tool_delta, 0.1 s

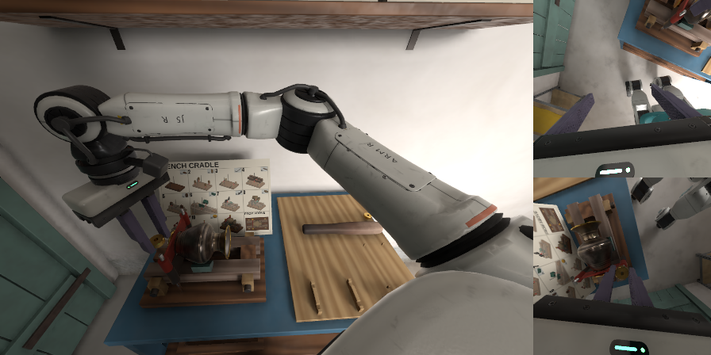R -234 323 232, 0 100 0, -38 0 -92, 29. L -318 251 -21, 0 100 0, 84 0 55, 128. Base. Head -33 35. Camera 599, 0 58 82, 100 0 0

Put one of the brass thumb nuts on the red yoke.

R492504521500499491471 L500500500500500500500 B500500500
